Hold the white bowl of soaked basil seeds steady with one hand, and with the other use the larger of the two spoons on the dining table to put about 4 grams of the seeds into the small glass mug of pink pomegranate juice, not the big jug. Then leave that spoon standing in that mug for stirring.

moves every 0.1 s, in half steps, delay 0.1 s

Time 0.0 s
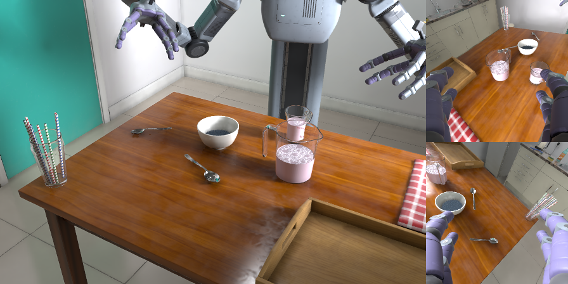C532 R447616586508554416410467471152t522413676i522587676m478587676r478413676e480654708 L614620521415548477485519597151t522588676i522412676m478412676r478588676e695648622

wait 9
Rt500501500i500499500m500499500r500501500 Lt500499500i500501500m500501500r500499500
R504504493502506497500t500509500i500491500m500491500r500509500 L490498501t500491500i500509500m500509500r500491500
R508508486505512491500t500512500i500488500m500488500r500512500 L478496501t500488500i500512500m500512500r500488500
R513512478509520484500t500511500i500489500m500489500r500511500 L462492501t500489500i500512500m500512500r500489500
R517518471509528480500t500508499i500490499m500490499r500510499 L451490504t500492500i500511500m500511500r500489500
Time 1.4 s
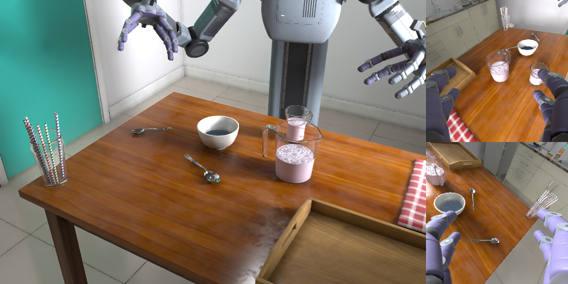C532 R448617584505556417407472476136t522422676i522577676m478577676r478423676e478653708 L611619521416549478485519597136t522578676i522422676m478422676r478578676e694648621

R520520466510532478500t500505500i500489500m500489500r500511500 L443492506t500495500i500511500m500511500r500489500
R524520463511534477500t500505500i500489500m500489500r500511500 L439492508t500495500i500511500m500511500r500489500
R524520463510536476500t500506500i500488500m500488500r500512500 L437494512t500494500i500511500m500511500r500489500
R523520465510538476500t500508500i500489500m500489500r500511500e476494470 L438496515497500501500t500493500i500511500m500511500r500489500
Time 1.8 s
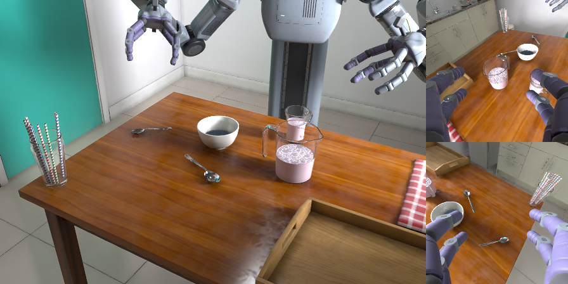C532 R452621578496562421401488495119t522429676i522566676m478566676r478434676e475652706 L600617522416549478485519597118t522571676i522434676m478434676r478567676e694647618

R520518466508538475500t500508500i500489500m500489500r500511500 L439498517496500500500t500492500i500512500m500512500r500489500
R521516464507538476500t500508500i500488500m500488500r500512500 L439500517495502497500t500492500i500512500m500512500r500488500
R523518465507538476500t500508500i500488499m500488499r500512499 L439504520491502495500t500491500i500512500m500512500r500488500
R520516466505538475500t500509500i500488493m500488493r500512493 L439508520487502495500t500491500i500512500m500512500r500488500
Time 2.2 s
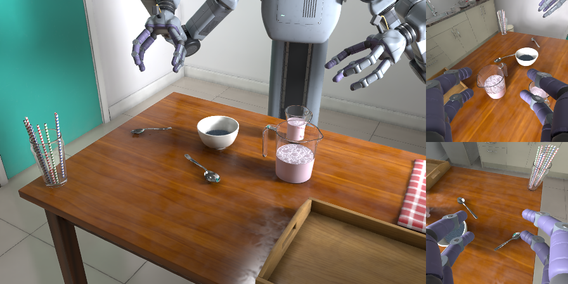C532 R456626570486568428403506524096t522439676i522553676m478553676r478447676e469650698 L586617525416549477486522597096t522562676i522447676m478447676r478554676e692647614

R520516466503538476500t500509500i500488486m500488486r500512486e483498446 L439510520485504494500t500491500i500512500m500512500r500488500
R520516466503540476500t500509500i500487482m500487482r500513482e489502440 L441512521486506492500t500491500i500512500m500512500r500488500
R520518466503540476500t500511494i500489486m500489486r500511486e493502438 L441512521484504491500t500489500i500512500m500512500r500488500
R520516466503538476500t500512488i500490492m500490492r500510492e483488446 L442514524483504493500t500488500i500512500m500512500r500488500
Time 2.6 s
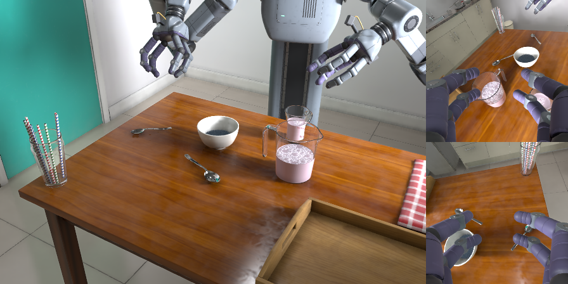C532 R461630563479574436417521551068t522449676i522536663m478536663r478464663e465649687 L573619530418552474491532594071t522551676i522461676m478461676r478540676e690646610

R522516467503538476500t500512484i500491497m500491497r500509497e468470456 L443516526482506492500t500488500i500506500m500506500r500494500
R519516467503538476500t500512485i500494499m500494499r500506499e463458460 L444518525481506489500t500488500i500506500m500506500r500494500
R519516467503538476500t500510491i500495500m500495500r500505500e466460459 L444520525481506489500t500487500
R518516466501538475500t500508495i500496500m500496500r500504500e473464456 L445522526481506489500t500498499i500506499m500506499r500494499
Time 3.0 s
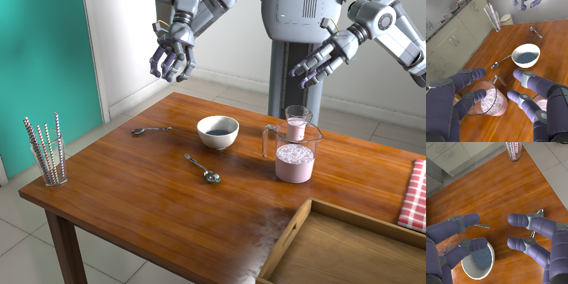C532 R465634556475579445440532574042t522465660i522525656m478525656r478475656e459643676 L560623535421554470497545589046t522536676i522471676m478471676r478530676e686647607

R518516469501538475500t500506499e480470456 L447524527482508487500t500496498i500510497m500510497r500490497
R518516469503538476500t500505500e485472454 L447522527480508486500t500498500i500501500m500501500r500498500
R517518468503538476500t500503500i500500501m500500501r500500501e489474452 L448526530480508486500t500493499i500503499m500503499r500496499
R517518468503538476500t500503499i500498499m500498499r500502499e492476454 L449528531480508486500t500492499i500505499m500505499r500495499
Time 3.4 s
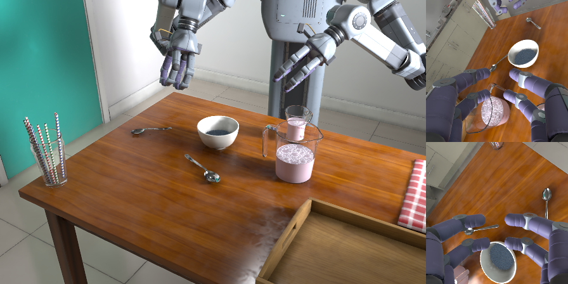C532 R469638549474585454471539587029t522474656i522522656m478522656r478478656e454636666 L548628540425557466507557582032t522529675i522479674m478479674r478522674e680648602

R517518468503538476500t500503500i500500501m500500501r500500501e495476453 L450528529480508486500t500501501i500497501m500497501r500503501
R518516469503538476500t500502500i500497499m500497499r500503499e499478455 L452530530480508486500t500502501i500495501m500495501r500505501
R516518470504538477500i500501500m500501500r500499500e500478456 L454534531480510483500
R516518470504538477500t500501500e500476456 L454534531480510483500
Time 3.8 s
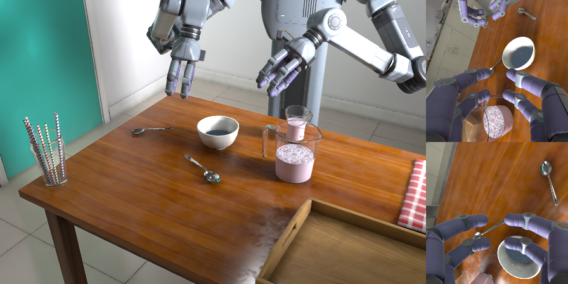C532 R472642542478590463505539592025t522478656i522521656m478521656r478479656e453631655 L538635546430560462519567572030t522527676i522477675m478477675r478523675e673650599

R516520470506540478500e502476457 L457536530480510483500
R515520471507540476500e504476458 L459538529481510482500
R515520471509538477500e505476461 L464540530482510483500
R515522471509538480500e510484459 L468540527481510484500
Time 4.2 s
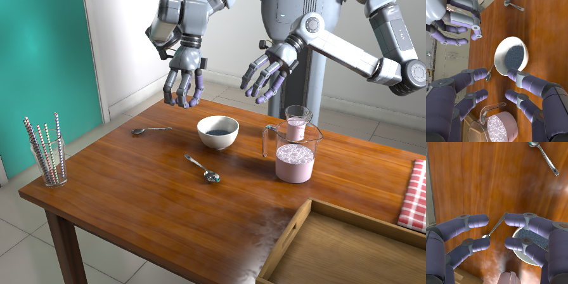C532 R476647536484595474539530587025t522479656i522522656m478522656r478478656e454626645 L528643553435563457533574559034t522527676i522474676m478474676r478526676e666651596

R514522473509540480500e513484459 L474540524483508485500
R514524473511540481500e518492462 L478540522488508486500
R511526474512538484500e521494461 L482538519490506489500
R511528477512536484500e518492466 L486536515492504490500
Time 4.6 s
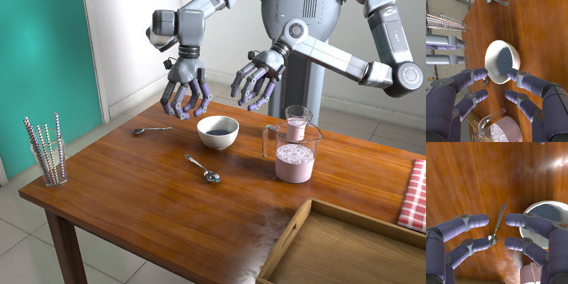C532 R479652530492599486567516573025t522479656i522522656m478522656r478478656e457622636 L522652558440565454546576547034t522527676i522474676m478474676r478526676e661652595

R509528480511532486500e516494472 L492532514494504494500
R506528485509526489500 L494524510
R505526491506516494500 L498520508499502497500
R503518495504508498500 L497514505
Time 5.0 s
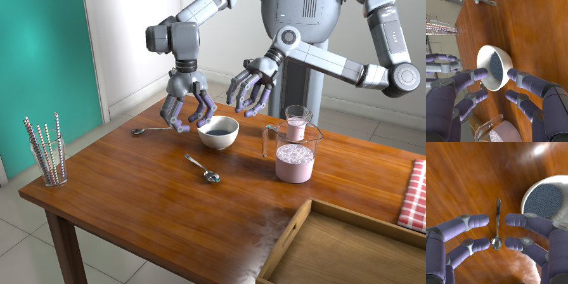C532 R481659526501600496584501554025t522479656i522522656m478522656r478478656e462622629 L520659561441565452550576542034t522527676i522474676m478474676r478526676e659653596

L498506503500500500500
R501502498
hold
hold
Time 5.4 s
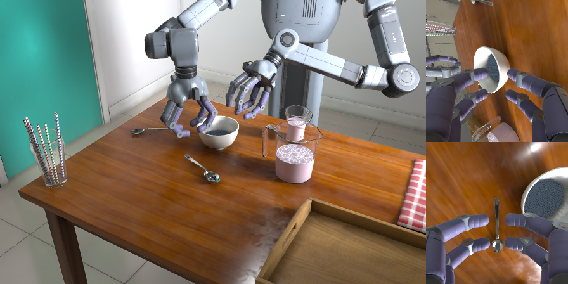C532 R482661525502600497585500552025t522479656i522522656m478522656r478478656e462622628 L520661562442566452551575541034t522527676i522474676m478474676r478526676e659653596

L497506498
L494514494
L491520492
L489524491
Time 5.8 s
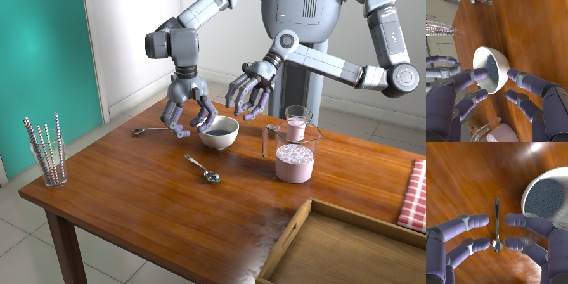C532 R482661525502600497585500552025t522479656i522522656m478522656r478478656e462622628 L519663561442566452551575542034t522527676i522474676m478474676r478526676e659654596

L488526488
L488526488
L490524489
L491520492
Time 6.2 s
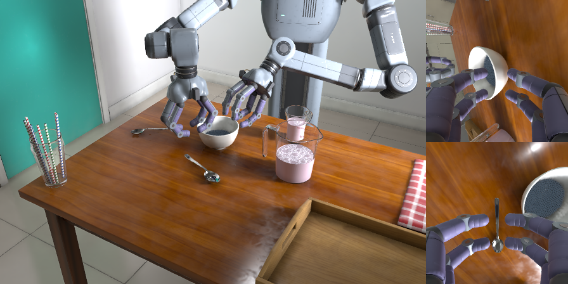C532 R482661525502600497585500552025t522479656i522522656m478522656r478478656e462622628 L516668558442566452551575542034t522527676i522474676m478474676r478526676e657655597

L493514496
L495508497
L497504498
hold
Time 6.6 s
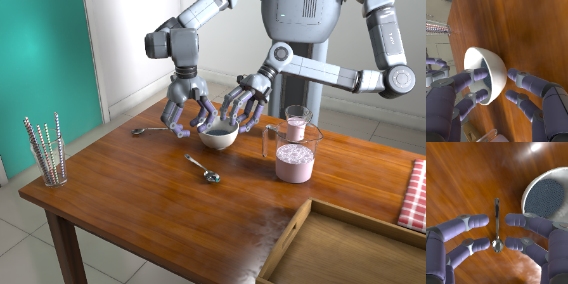C532 R482661525502600497585500552025t522479656i522522656m478522656r478478656e462622628 L515671557442566452551575542034t522527676i522474676m478474676r478526676e657655597

hold
Lt500496500i500504500m500504500r500496500
Lt500495500
Li500504500m500504500r500496500
Lt500495500i500504500m500504500r500496500
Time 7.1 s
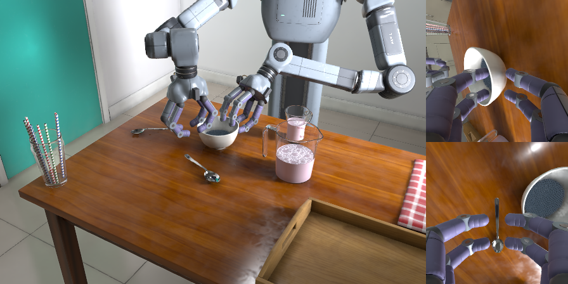C532 R482661525502600497585500552025t522479656i522522656m478522656r478478656e462622628 L514671557442566452551575542027t522523676i522477676m478477676r478523676e657655597

Lt500495500i500504500m500504500r500496500
Lt500495500i500504500m500504500r500496500
Lt500495500i500504500m500504500r500496500
Lt500495500i500504500m500504500r500496500
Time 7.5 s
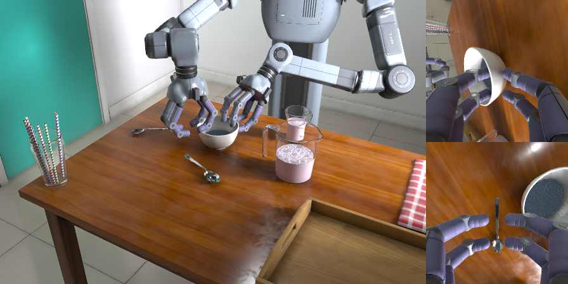C532 R482661525502600497585500552025t522479656i522522656m478522656r478478656e462622628 L514671557442566452551575542016t522517676i522481676m478481676r478518676e657655597

Lt500495500i500504500m500504500r500496500
Lt500495500i500505500m500504500r500496500
Lt500498500i500499500m500504500r500496500
Lt500501500i500499500m500499500r500496500
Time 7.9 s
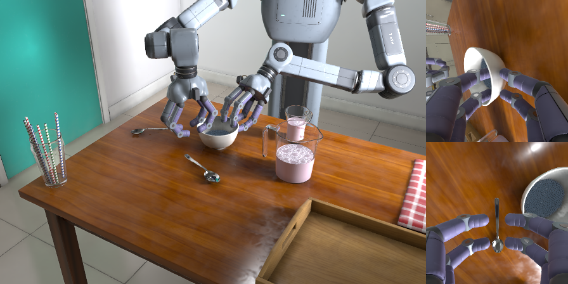C532 R482661525502600497585500552025t522479656i522522656m478522656r478478656e462622628 L514671557442566452551575542011t522513676i522482676m478485676r478513676e657655597

Lr500496500
Lm500500499r500495500
Lt500497499i500505499m500505499r500497499
Lt500495498i500506498m500506498r500497498
Lt500496499
hold
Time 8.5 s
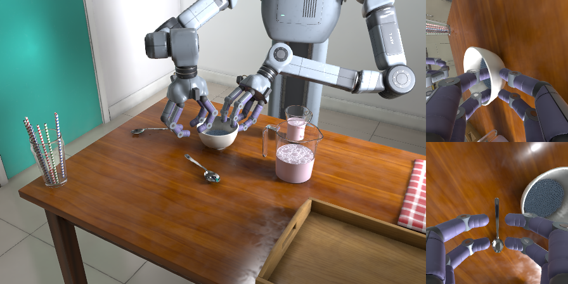C532 R482661525502600497585500552025t522479656i522522656m478522656r478478656e462622628 L514671557442566452551575542010t522512675i522483676m478485676r478512676e657655597

Lr500496498
hold
hold
hold
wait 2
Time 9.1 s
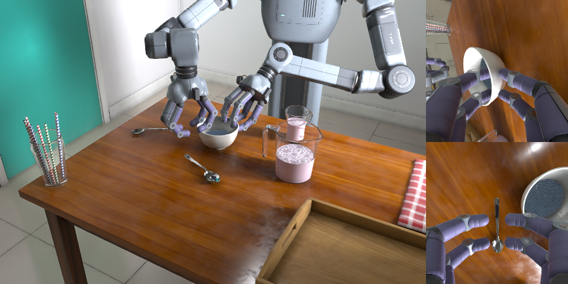C532 R482661525502600497585500552025t522479656i522522656m478522656r478478656e462622628 L514671557442566452551575542009t522512676i522483676m478485676r478512675e656655597

L502500501
L504500505
L508498507
L512498512
L515500514
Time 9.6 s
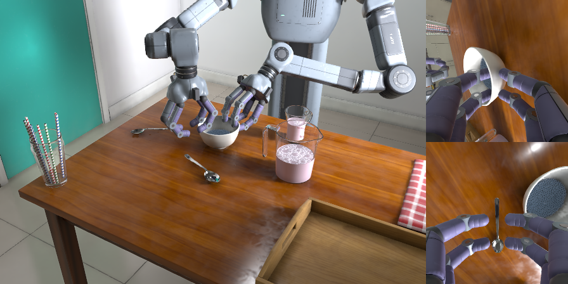C532 R482661525502600497585500552025t522479656i522522656m478522656r478478656e462622628 L516671559442566452551575542009t522512676i522483676m478485676r478512675e658655598

L518500517
L520498521
L518500520
L516500516t500497499m500504499r500497499
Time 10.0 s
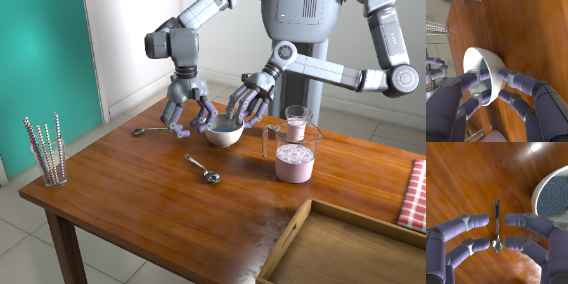C532 R482661525502600497585500552025t522479656i522522656m478522656r478478656e462622628 L519671562442566452551575542009t522512676i522483676m478485676r478512675e661655600

L512500512
L508500510
L506500506
hold
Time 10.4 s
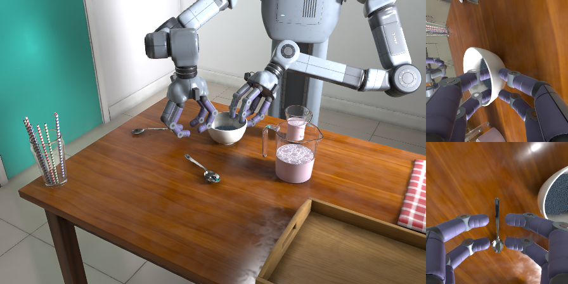C532 R482661525502600497585500552025t522479656i522522656m478522656r478478656e462622628 L522671565442566452551575542009t522512676i522483676m478485676r478512675e664656602

hold
hold
R499504502
R499512502
R500520500
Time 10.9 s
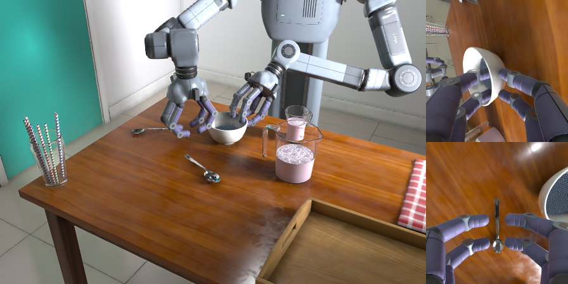C532 R482662525502600497585500552025t522479656i522522656m478522656r478478656e462622628 L522671565442566452551575542009t522511676i522483676m478485676r478512675e664656601

R500526500
R502530501
R502532501
R500532500498502499500
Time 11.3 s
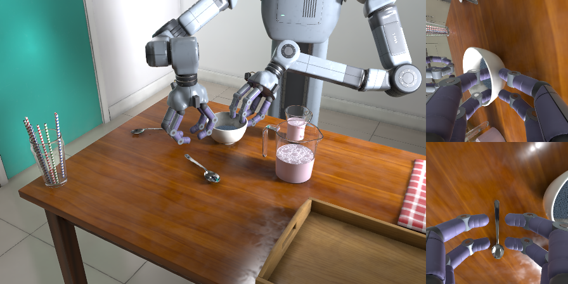C532 R482668525502600497585500552025t522479656i522522656m478522656r478478656e462624629 L522671565442566452551575542009t522511676i522483676m478485676r478512675e664656601

R500532500
R502532501
R502532501
R502534501
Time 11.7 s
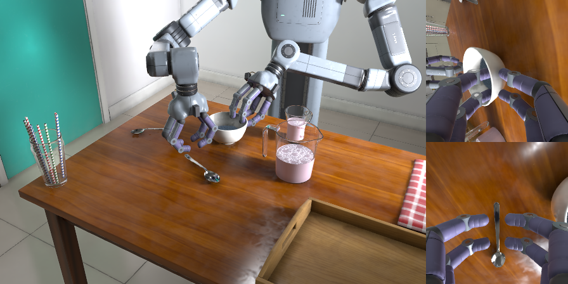C532 R482675525502600497586500552025t522479656i522522656m478522656r478478656e463626631 L522671565442566452551575542009t522511676i522483676m478485676r478512675e664656601

R500532500
R500530500
R499526502
R500524500
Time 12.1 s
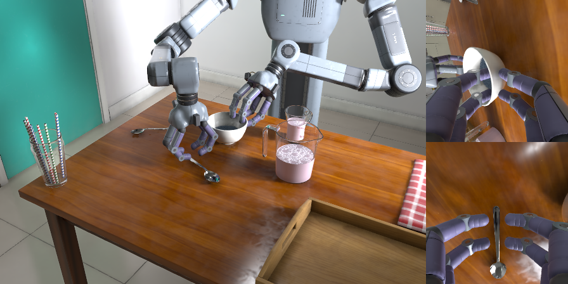C532 R482683525502600497586500552025t522479656i522522656m478522656r478478656e463629632 L522671565442566452551575542009t522511676i522483676m478485676r478512675e664656601

R500522500
R502518501
R502512501
R500508500
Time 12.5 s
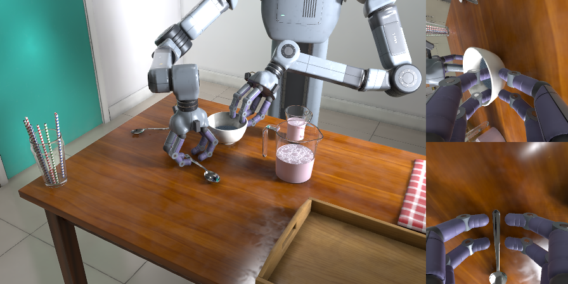C532 R482687525502600497586500552025t522479656i522522656m478522656r478478656e464630632 L522671565442566452551575542009t522511676i522483676m478485676r478512675e664656601

R500506500
hold
Ri500500501
Rt500499501
hold
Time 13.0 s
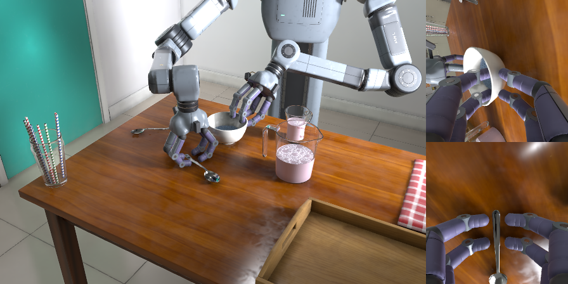C532 R482687525502600497586500552024t522479655i522522655m478522656r478478656e464630632 L522671565442566452551575542009t522511676i522483676m478485676r478512675e664656602

Rt500503501i500497501m500496500r500504500
Rt500504500i500496500m500495500r500505500
hold
Rt500503500i500496500m500495500r500505500
Ri500496501m500495500r500505500
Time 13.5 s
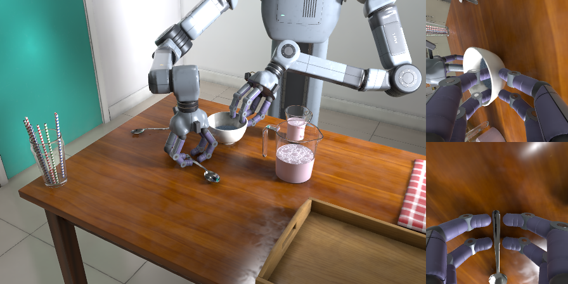C532 R482687525502600497586500552018t522482655i522519655m478518656r478482656e464630632 L522671565442566452551575542009t522511676i522483676m478485676r478512675e664656601

Rt500502501i500496501r500505500
Rt500503501i500496501m500495500r500505500
Rt500503501i500496501m500495500r500505500
Rt500504500i500496500m500500501r500500501
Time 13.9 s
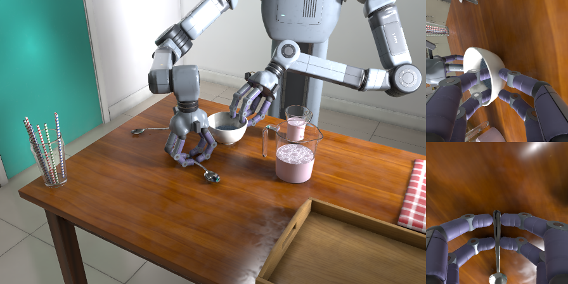C532 R482687525502600497586500552010t522485655i522514655m478513656r478487656e464630632 L522671565442566452551575542009t522511676i522483676m478485676r478512675e664656601

Rt500504501i500495501m500501500r500499500
Rt500504500i500501500
Rt500500499i500498499m500496498r500504498
Rt500502498i500495497m500493497r500507497
Rt500503497i500491495m500490495r500509495
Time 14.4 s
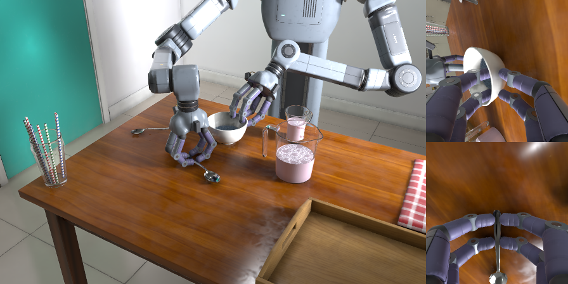C532 R482687525502600497586500552007t522488656i522513656m478513656r478488656e464630632 L522671565442566452551575542009t522511676i522483676m478485676r478512675e664656601

Rm500492496r500508496
Ri500492496
Rt500502499i500495498m500496499r500505499
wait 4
R499502502
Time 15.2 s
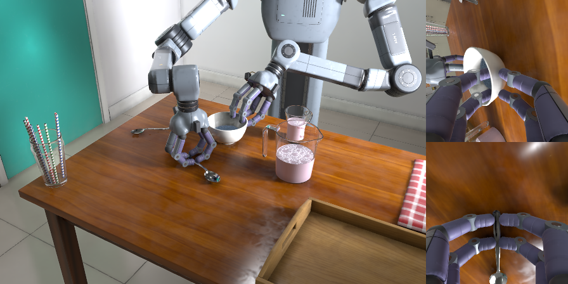C532 R482687525502600496586500551007t522487656i522513656m478512656r478488656e464630632 L522671565442566452551575542009t522511676i522483676m478485676r478512675e664656601

R499498502
R500490500
R500480500
R500470500499498502500
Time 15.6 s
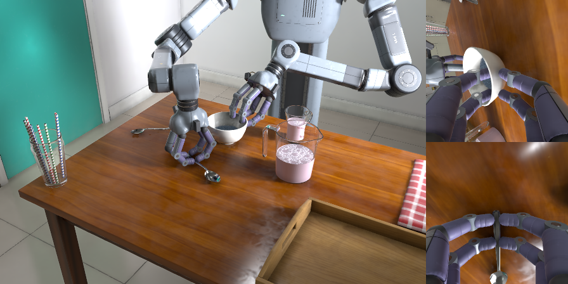C532 R482685525502600497586500551007t522487656i522513656m478512656r478489656e464629632 L522671565442566452551575542009t522511676i522483676m478485676r478512675e664656601

R500462500499496502500
R502450504497490501500
R503436506492482502500
R505430508486470504500e480488518
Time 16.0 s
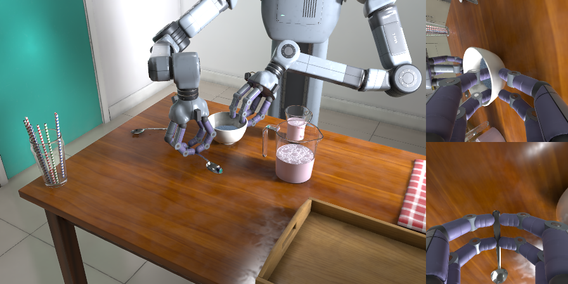C532 R482674526501600493581503558007t522487656i522513656m478512657r478490656e461626633 L522671564442566452551575542009t522511676i522483676m478485676r478512675e664656601

R505432508484462507500e478488522
R507438509483456509500e475486527
R506444510482452510500 L500498500
R506450510481452512500
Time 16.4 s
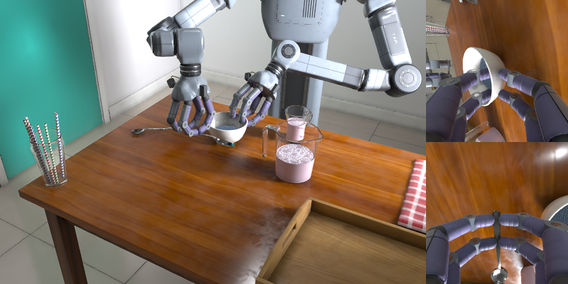C532 R483662527499598482562515577007t522487656i522513656m478512657r478490656e457624637 L522671565442566452551575542009t522511676i522483676m478485676r478512675e664656601

R506454510481454512500
R506458510482454515500
R506462510481454517500
R507464511482454519500
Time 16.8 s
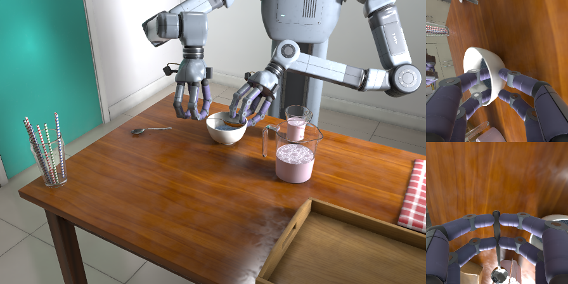C532 R484652529497595468529532590007t522487656i522513656m478512657r478490656e451620645 L522671565442566452551575542009t522511676i522483676m478485676r478512675e664656601

R506466510482456519500
R507468509482456522500
R507472509483456525500
R506474510483458525500
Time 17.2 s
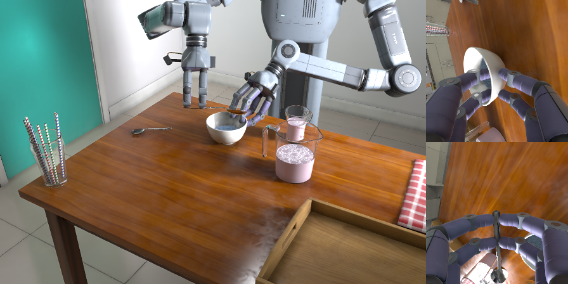C532 R486644530495588453491546588007t522487656i522513656m478512657r478490656e446616653 L522671565442566452551575542009t522511676i522483676m478485676r478512675e664656601

R506476510482460527500
R506480510483460529500
R506484510484460530500
R505490508484462530500
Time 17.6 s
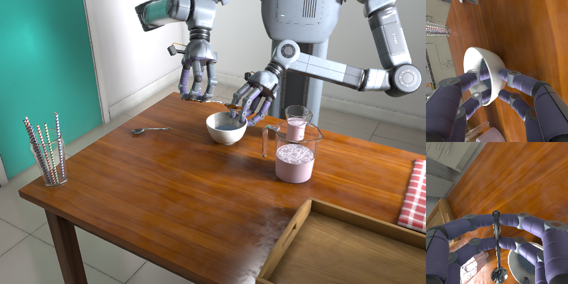C532 R487639532493579439450550571007t522487656i522513656m478512657r478490656e442610663 L522671565442566452551575542009t522511676i522483676m478485676r478512675e664656601

R505496508484464530500
R505502508485468529500
R503506506487474525500
R502510504491482520500
